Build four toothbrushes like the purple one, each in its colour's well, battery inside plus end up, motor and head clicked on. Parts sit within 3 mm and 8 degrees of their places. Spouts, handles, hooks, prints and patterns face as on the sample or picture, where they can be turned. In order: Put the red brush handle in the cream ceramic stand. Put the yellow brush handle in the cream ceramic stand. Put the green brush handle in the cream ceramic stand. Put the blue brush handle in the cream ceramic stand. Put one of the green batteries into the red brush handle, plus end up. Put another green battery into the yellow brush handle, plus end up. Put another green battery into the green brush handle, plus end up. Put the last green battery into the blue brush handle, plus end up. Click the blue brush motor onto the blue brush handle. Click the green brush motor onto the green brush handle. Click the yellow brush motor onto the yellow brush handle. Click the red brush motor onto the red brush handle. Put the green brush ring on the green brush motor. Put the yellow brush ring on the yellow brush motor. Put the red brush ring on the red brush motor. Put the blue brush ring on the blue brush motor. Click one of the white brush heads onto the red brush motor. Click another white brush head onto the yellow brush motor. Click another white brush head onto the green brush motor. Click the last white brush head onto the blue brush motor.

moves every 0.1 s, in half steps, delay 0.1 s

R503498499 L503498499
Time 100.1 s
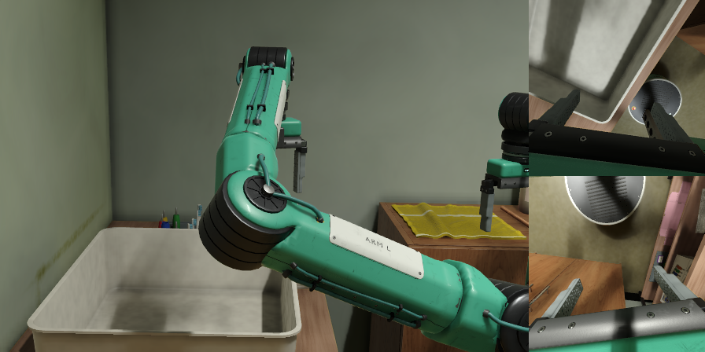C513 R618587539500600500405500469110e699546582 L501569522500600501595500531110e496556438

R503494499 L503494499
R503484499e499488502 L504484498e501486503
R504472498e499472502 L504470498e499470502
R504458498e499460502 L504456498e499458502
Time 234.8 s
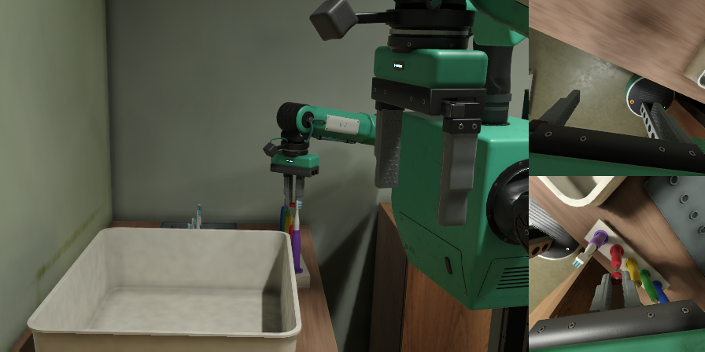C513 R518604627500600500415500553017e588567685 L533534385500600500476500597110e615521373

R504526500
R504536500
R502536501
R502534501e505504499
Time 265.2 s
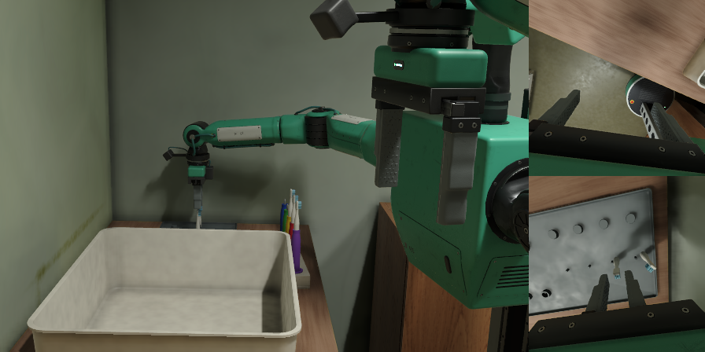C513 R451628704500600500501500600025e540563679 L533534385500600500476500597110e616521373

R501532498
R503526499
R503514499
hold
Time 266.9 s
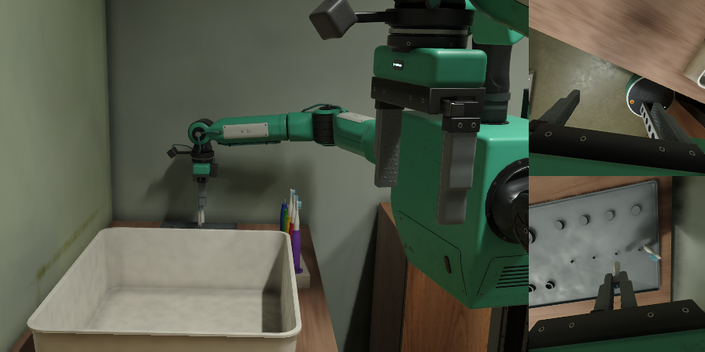C513 R456625700499600500499500600010e547561681 L533534385500600500476500597110e616521373

R583454441498496499500e583484518
R581456440e579490513
R583456441498498499500
R583456441498496499500
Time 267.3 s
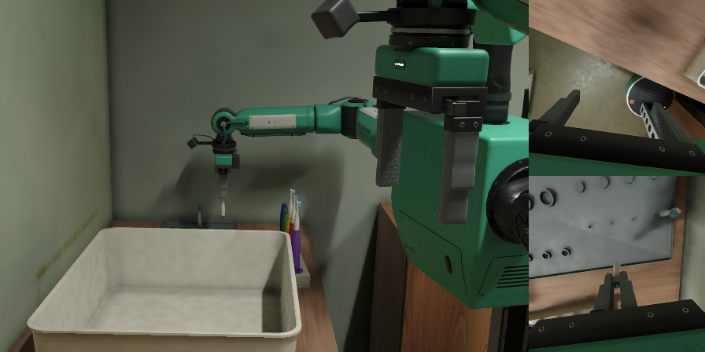C513 R473615687499600501497499600010e566557685 L533533385500600500476500597110e616521373

R583454441498496499500
R581454440498496499500
R582454442
R582454442498496499500e564500495
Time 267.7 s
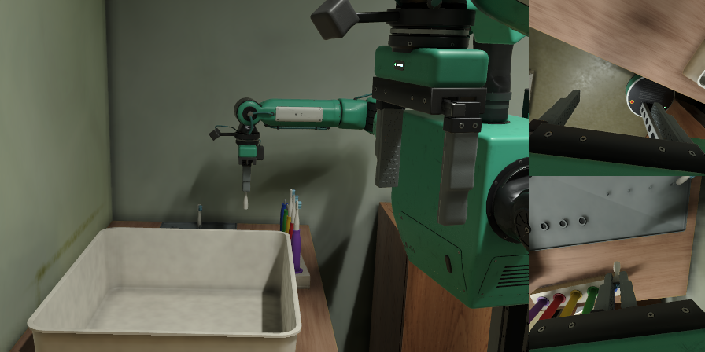C513 R490606675499600501494499600010e582554685 L533534385500600500476500597110e616521373

R583456441
R580456441498496499500
R578458445
R564464452498498499500
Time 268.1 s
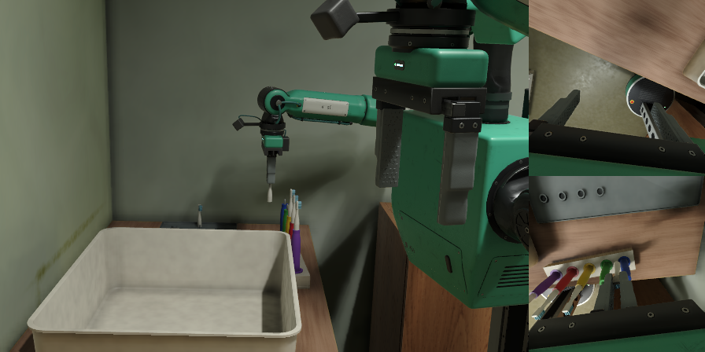C513 R504598664499600500493499600010e596554684 L533534385500600500476500597110e616521373

R549474466e526506492
R525486482
R510494495
hold
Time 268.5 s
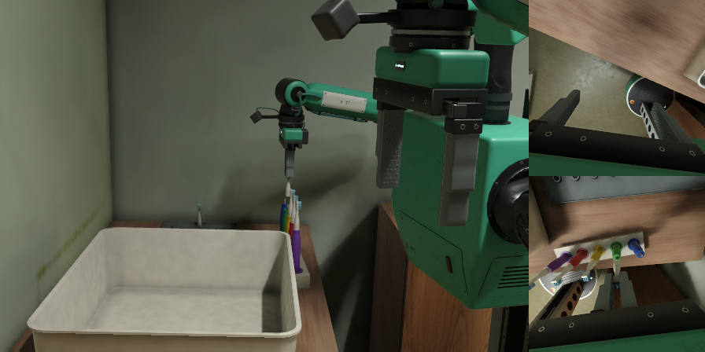C513 R516592655499600500491500600010e603554682 L533534385500600500476500597110e615521373

hold
hold
hold
R501516503
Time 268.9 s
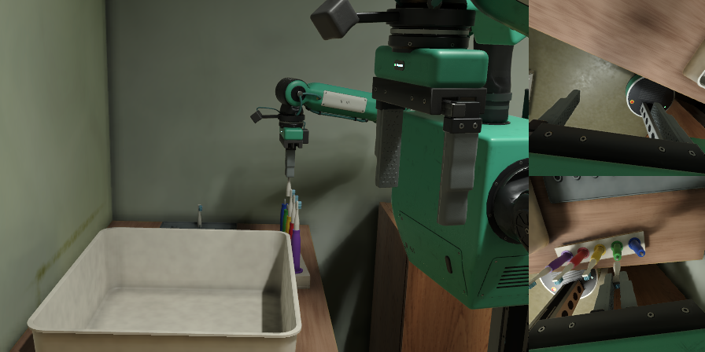C513 R516592654499600500491500600010e603554682 L533534385500600500476500597110e615521373

R499534502
R499538502
R502530501
R503530499
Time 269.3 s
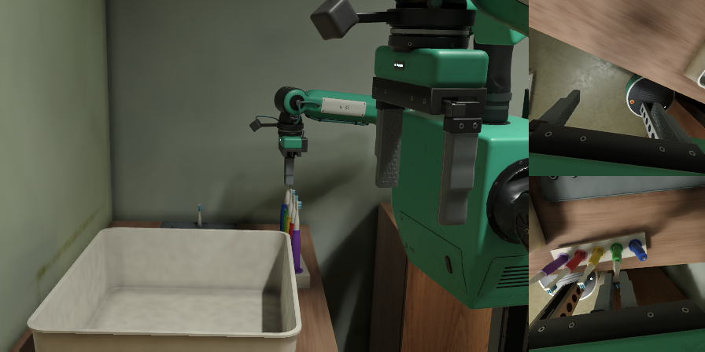C513 R516598655500600500491500600010e604554682 L533534385500600500476500597110e615521373

R503532499
R502536501
R501540503e500504500
R502536504e500510500
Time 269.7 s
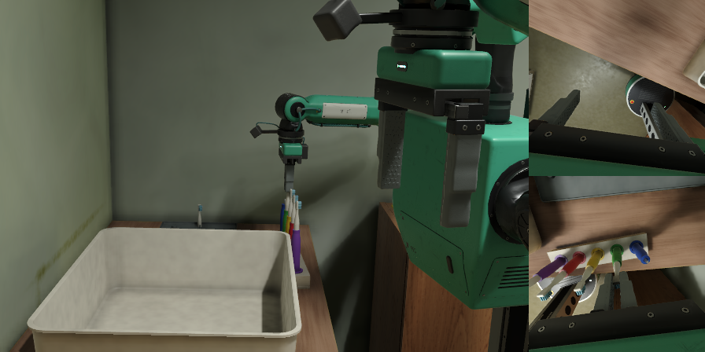C513 R516602654499600500491500600010e605553682 L534534384499600500476500597110e615521373

R501534505e500508500
R501518505
R501502505
R501486503
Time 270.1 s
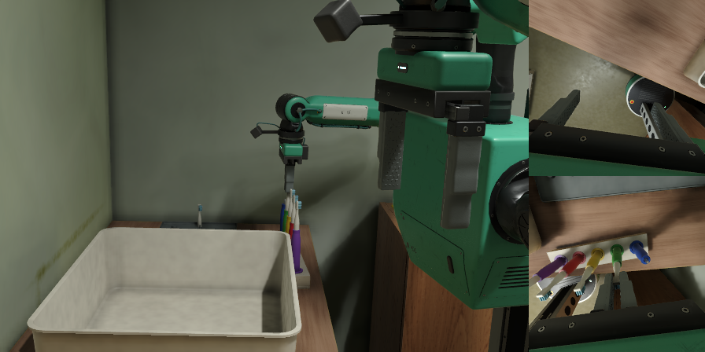C513 R516602654498600500491500600010e605554682 L534534385499600500476500597110e615521373

R502474501
R503474499
hold
hold
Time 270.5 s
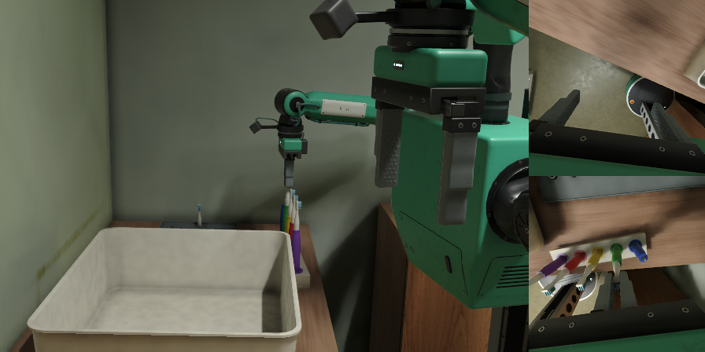C513 R516598655499600500491500600010e604554682 L533534385500600500476500597110e615521373

R502498501
hold
hold
hold
R503512499
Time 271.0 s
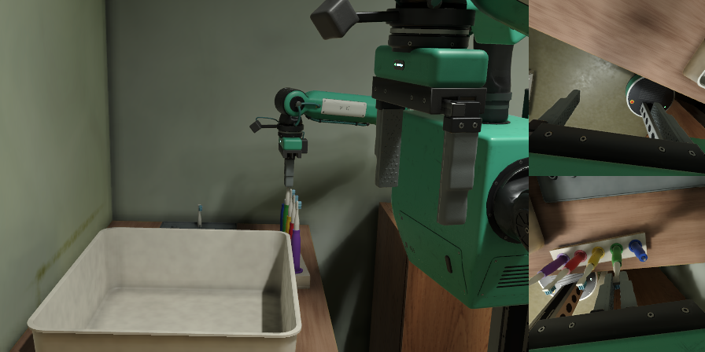C513 R516598655499600500491500600010e604554682 L533534385500600500476500597110e615521373

R503524499500498500512
R502520501
R502506501
hold
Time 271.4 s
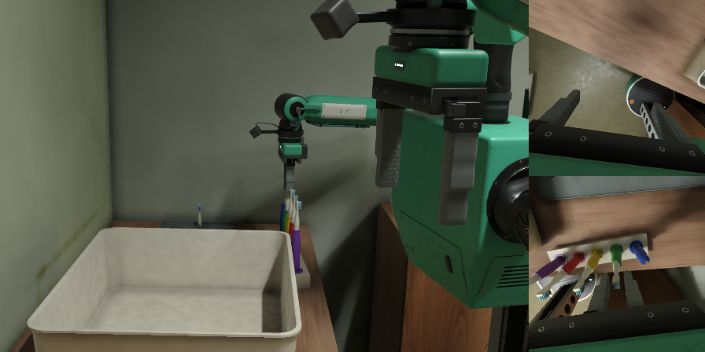C513 R516602655499600500490500600022e605553682 L533534385500600500476500597110e615521373

R503494499
R502472501
R497454505e485504502
R474466527502492497500e466506510
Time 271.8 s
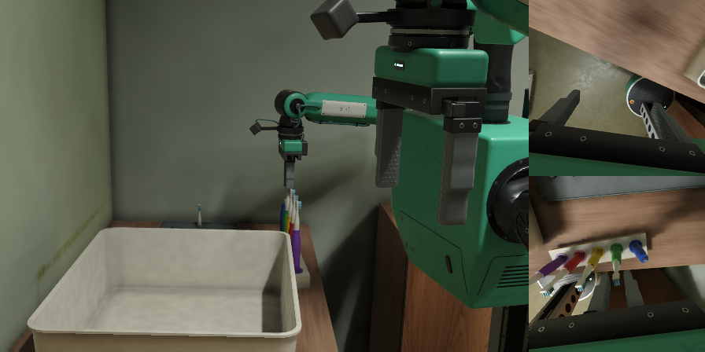C513 R516598655499600500490500600022e604553682 L533534385500600500476500597110e615521373

R449494549501484494500e445502513
R433520564501480494500e436496513
R429534569501478494500e433500510
R428540571501478494500e431506509
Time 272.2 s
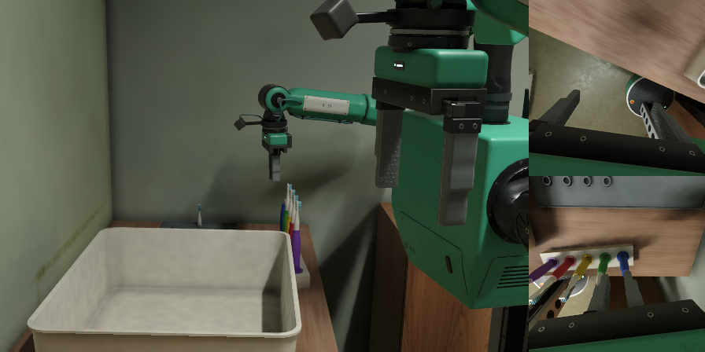C513 R505598665503600501479500598022e595554684 L533534385500600500477500597110e615521373

R428540571503478495500
R429540569503478495500
R429540569503478495500
R428540571503478495500
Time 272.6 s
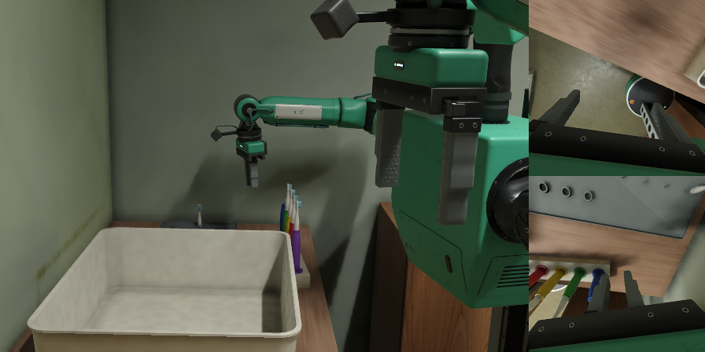C513 R490606680508600502464501593022e580554686 L533534385499600500476500597110e616521373

R428540571506476494503
R427540570505476496500
R427540570505478496500
R427540573505478496500
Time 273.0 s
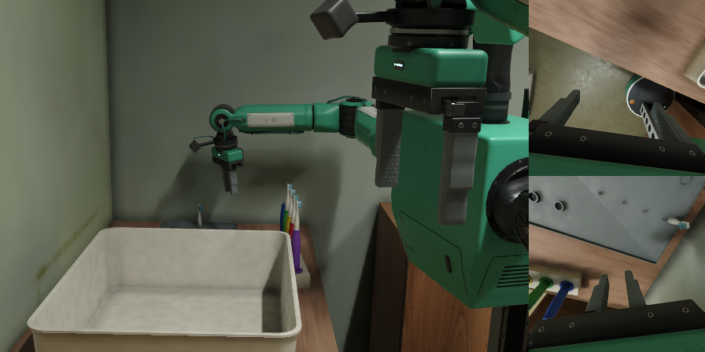C513 R474615695512599506449501586025e563557685 L533534385499600500476500597110e616521373

R428540571507476497500
R427538570507476497500
R431536568508478495500
R442532556507482497500
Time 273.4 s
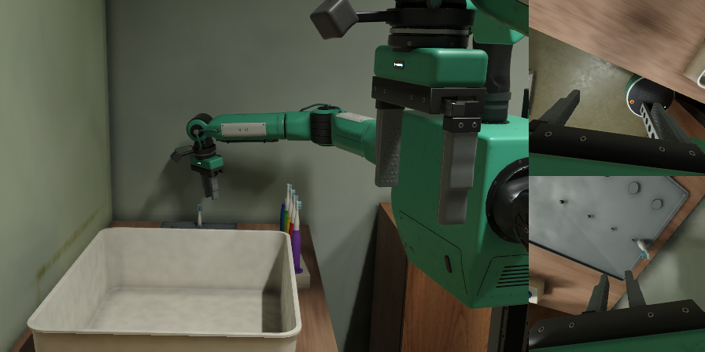C513 R461622709514599510437501578025e543562680 L533534385499600500476500597110e616521373

R458522542505486499500
R478510524
hold
hold
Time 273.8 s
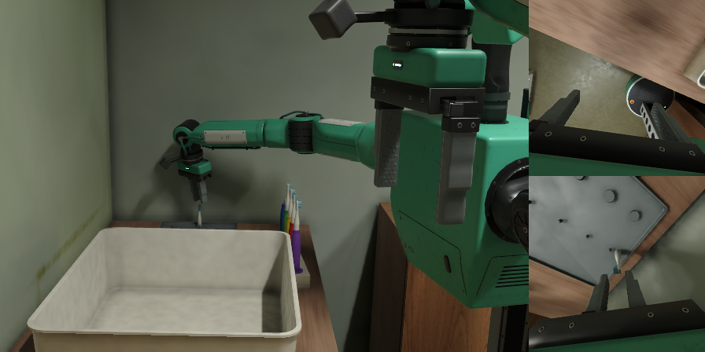C513 R452628718515598514430500572025e529566673 L533534385500600500476500597110e616521373

hold
R503514499
R504530500
R504534500
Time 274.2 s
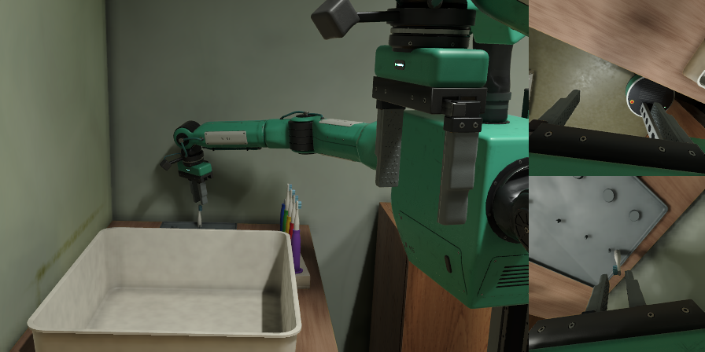C513 R452630718515598515430500571025e529567673 L533534385499600500476500597110e616521373

R502526501500498500500
R503514499
R503504499500500500500
R503498499
